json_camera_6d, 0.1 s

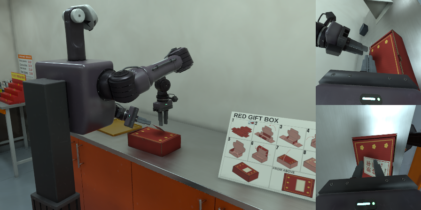R 29 96 1617, 2 97 24, -65 19 -73, 30. L -51 95 1612, 95 31 -2, -31 94 -16, 0. Base. Camera 620, -2 -97 -24
{"right": {"position": [0.029, 0.096, 1.617], "rotation": [0.760, 0.136, -0.636, -0.650, 0.194, -0.735], "gripper": 0.030}, "left": {"position": [-0.051, 0.095, 1.612], "rotation": [0.027, -0.158, -0.987, -0.309, 0.938, -0.159], "gripper": 0.000}, "base": [0.000, 0.000, 0.000]}

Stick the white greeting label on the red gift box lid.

{"right": {"position": [0.020, 0.103, 1.625], "rotation": [0.754, 0.137, -0.642, -0.656, 0.192, -0.730], "gripper": 0.030}, "left": {"position": [-0.049, 0.111, 1.616], "rotation": [0.028, -0.159, -0.987, -0.309, 0.938, -0.159], "gripper": 0.000}, "base": [0.000, 0.000, 0.000]}
